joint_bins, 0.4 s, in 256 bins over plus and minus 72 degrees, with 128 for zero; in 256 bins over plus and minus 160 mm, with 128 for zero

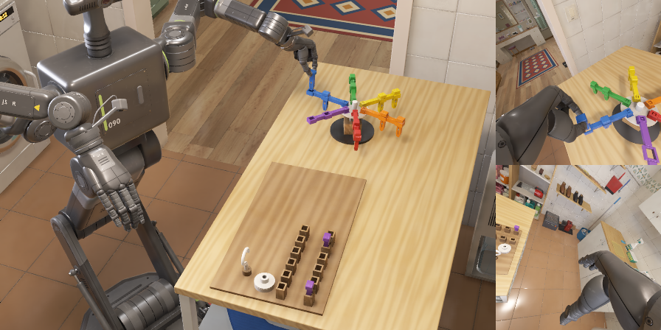R joints -14 135 31 114 107 -55 49, 431 -256 378, 0 0 -100, 100 0 0, 96, tips 15 -12 123, 21 106 124, 4 106 125, -13 107 122, -28 104 102. L joints 91 136 -94 129 47 -79 110, 132 642 179, 31 9 -95, 26 -96 0, 4, tips 15 -33 124, 16 -60 125, 6 -45 63, -10 -43 56, -22 -41 51. Torso joints 373. Base. Camera 1416 -774 1352, -58 51 -63, 68 73 -3

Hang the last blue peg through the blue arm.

128 128 128 128 128 128 128 255 128 128 128 128 128 128 128 128 128 128 128 128 128 128 128 129 127 116 127 120 134 134 0 128 128 128 128 128 128 128 128 128 128 128 128 128 128 128 128 128 128 128
